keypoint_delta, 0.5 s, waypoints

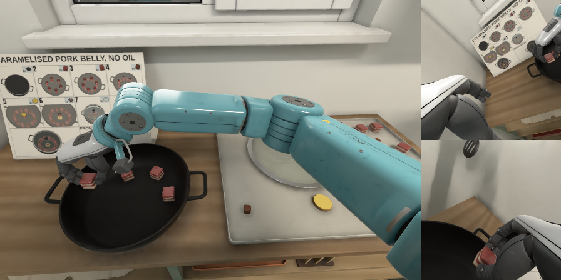R -269 344 258, -21 98 0, -98 -21 -3, 24, tips 16 27 124, 21 66 125, 4 66 125. L -414 173 15, 0 100 0, 43 0 -90, 96, tips 15 12 123, 21 -106 124, 4 -106 125. Base. Head -26 42. Camera 437, 0 66 75, 100 0 0

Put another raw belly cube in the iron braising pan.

R501535500484497498512503502t501512496i500493498m500496499 L500501499500500501500500501 B500499500 E501500
